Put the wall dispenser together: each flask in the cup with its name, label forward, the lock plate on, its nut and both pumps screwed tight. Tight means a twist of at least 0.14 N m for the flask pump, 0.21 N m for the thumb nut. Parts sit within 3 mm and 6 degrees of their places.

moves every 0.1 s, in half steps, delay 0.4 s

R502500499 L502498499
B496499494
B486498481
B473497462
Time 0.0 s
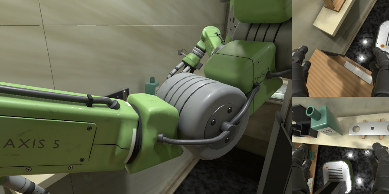C520 R538563482444583496546535581126t518426647i518574647m482574647r482426647e569525409 L438563312481583553595529488126t518574647i518426647m482426647r482574647e518526312

B462496447
R516496499 B455495437
L511494500 B454495437
B458496442
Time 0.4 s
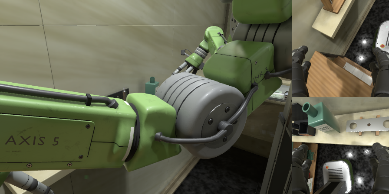C520 R548563482444583499551535579126t518426647i518574647m482574647r482426647e576525407 L440564318485583554594528483126t518574647i518426647m482426647r482574647e521526313

L494504501 B468497455
B482498473
hold
hold
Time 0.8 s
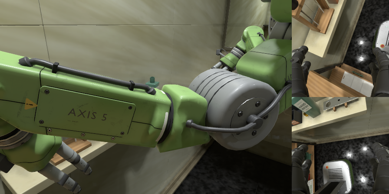C520 R587563478444582508562536570126t518426647i518574647m482574647r482426647e597525402 L454562333492583556590530468126t518574647i518426647m482426647r482574647e529526316

hold
hold
hold
hold
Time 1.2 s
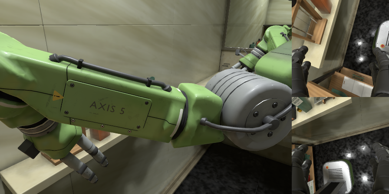C520 R600563475445582512566536566126t518426647i518574647m482574647r482426647e610525397 L458563339496583556588529462126t518574647i518426647m482426647r482574647e534526318

hold
hold
hold
hold
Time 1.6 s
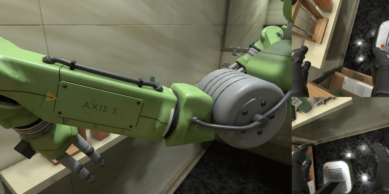C520 R599563475445583511567535566126t518426647i518574647m482574647r482426647e609525397 L457563340497583556588529462126t518574647i518426647m482426647r482574647e534526318

L503496507498508506500t500498500i500502500m500502500r500498500
L509490515497520515500t500492500i500508500m500508500r500492500
L514484526493534526500t500488500i500512500m500512500r500488500
L518478535490546534500t500489500i500511500m500511500r500489500
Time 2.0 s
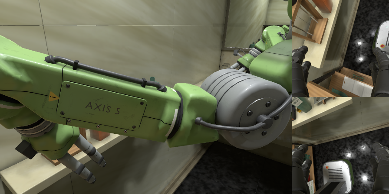C520 R599563475445583511567535566126t518426647i518574647m482574647r482426647e609525397 L457563340497583556588529463126t518574647i518426647m482426647r482574647e534526318

L518474545488558540500t500492500i500511500m500511500r500489500
L519472551486566543500t500494500i500511500m500511500r500489500
L519474555483570544500t500495500i500511500m500511500r500489500
L517472554483570544500t500495500i500509500m500509500r500491500
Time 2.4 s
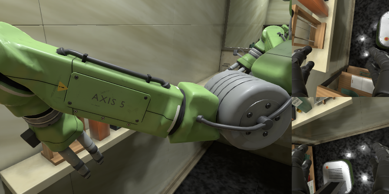C520 R600563475445583511567535566126t518426647i518574647m482574647r482426647e609525397 L460560344495585553572540443109t518562647i518438647m482438647r482562647e537528319

L517472554483572541500t500493500i500504500m500504500r500496500
L519472555482574538500t500492500i500503500m500503500r500497500
L516476556480576537500t500499500i500507500m500507500r500493500
L515476558480576535500t500490500i500523498m500523498r500477498
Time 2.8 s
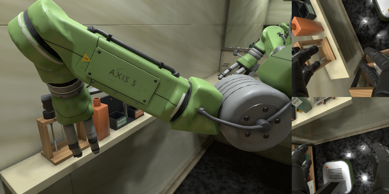C520 R599563475445583511567535566126t518426647i518574647m482574647r482426647e609525397 L463556354492588547529547417091t518556647i518449647m482449647r482551647e539529321

L514476559479576532500t500499500i500500499m500500499r500500499e480488523
L511476560479576529500t500498500i500494500m500494500r500506500
L508480560479578525500
L508482560479578522500
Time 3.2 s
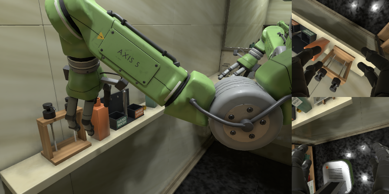C520 R600563475445583511567535566126t518426647i518574647m482574647r482426647e609525397 L466551366490591539469535412079t518550647i518455647m482455647r482545647e537531323

L505484563480580520500
L500488562479580517500
L496492562479580515500
L493496562478580512500
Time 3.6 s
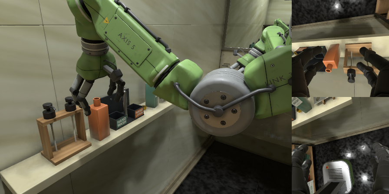C520 R600563475445583511567535566126t518426647i518574647m482574647r482426647e609525397 L468546380491596528417508445077t518547647i518454647m482454647r482546647e531527330

L487502561480582509500
L480510556481580507500
L474516547482568502500
L471522541484552499500
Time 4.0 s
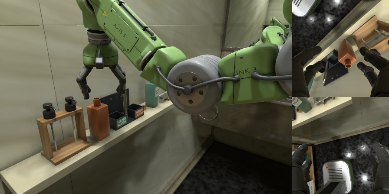C520 R599563475445583511567535566126t518426647i518574647m482574647r482426647e609525397 L468545391494598518400495493077t518547647i518454647m482454647r482546647e525524338

L471522529488530497500
L475520520491510496500
L486512507
L496502499499498502500
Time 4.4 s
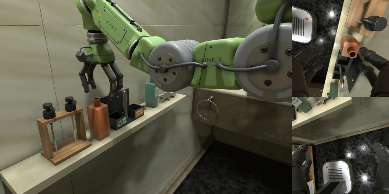C520 R600563475445583511567535566126t518426647i518574647m482574647r482426647e609525397 L463547402498600506411496545077t518547647i518454647m482454647r482546647e517517350

hold
L502498497
L501502498t500498500i500503500m500503500r500497500
L495514504500502500500t500496500i500505500m500505500r500495500
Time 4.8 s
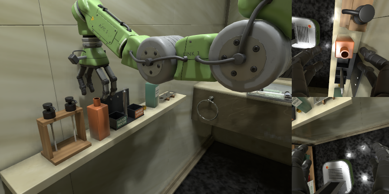C520 R599563476445583511567535566126t518426647i518574647m482574647r482426647e609525397 L459551406501600500415501553077t518547647i518454647m482454647r482546647e511515357

L493530507500504500500e495514504
L492550509502506501500t500496500e500520500
L493562507502506501500i500505500m500505500r500495500
L496556502t500491499i500514499m500514499r500486499
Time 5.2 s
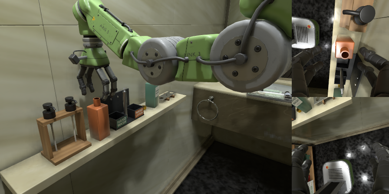C520 R600563475445583511567535566126t518426647i518574647m482574647r482426647e609525397 L459551406500600500415500553075t518546647i518455647m482455647r482545647e511516357

L498536499t500498500i500503500m500503500r500497500
L502518497t500501500i500497500m500497500r500503500
L502506497t500504500i500492500m500492500r500508500
Li500495500m500495500r500505500
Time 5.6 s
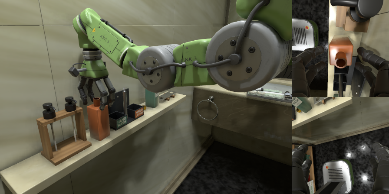C520 R599563475445583511567535566126t518426647i518574647m482574647r482426647e609525397 L457562408500600500417500556065t518541647i518460647m482460647r482540647e511520357

Li500498500m500498500r500502500
hold
hold
L502498497
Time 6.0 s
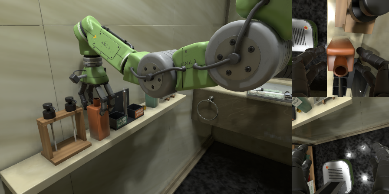C520 R600563475445583511567535566126t518426647i518574647m482574647r482426647e609525397 L457566408500600500417500556066t518541647i518459647m482459647r482541647e511523357

hold
L502498497
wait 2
Lt500497500i500503500m500503500r500497500
Lt500495500i500505500m500505500r500495500
Lt500495500i500505500m500505500r500495500
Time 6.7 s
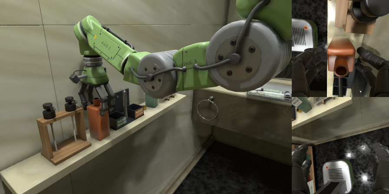C520 R600563475445583511567535566126t518426647i518574647m482574647r482426647e609525397 L457566408500600500417500556066t518541647i518459647m482459647r482541647e511523356

Lt500495500i500505500m500505500r500495500
Lt500495500i500505500m500505500r500495500
Lt500499500i500505500m500505500r500495500
Lt500501500i500505500m500505500r500495500
L502496497500498500500t500494499i500507499m500507499r500493499
L502480497500494500500t500481495i500523494m500523494r500476493
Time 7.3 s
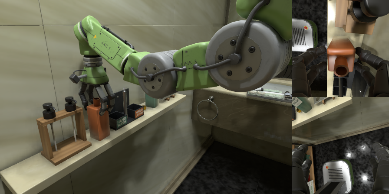C520 R599563475445583511567535566126t518426647i518574647m482574647r482426647e609525397 L457566408500600500417500556056t518536647i518464647m482464647r482536647e511523356

L504460498500486500500t500470490i500537486m500537486r500461485
L515440503502464501500t500469489i500542482m500542482r500457482
L531434504500438500500r500459483
L553446506500418500500
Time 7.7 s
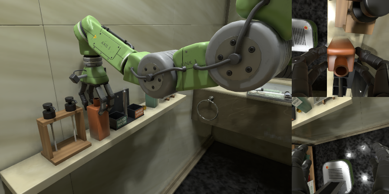C520 R599563475445583511567535566126t518426647i518574647m482574647r482426647e609525397 L457565408500600500417500556051t518535647i518468647m482467647r482534647e511523356

L569464511501410498500
L573482519501404498500
L565488528499404497500
Re500502500 L560492536499404497500e526458507
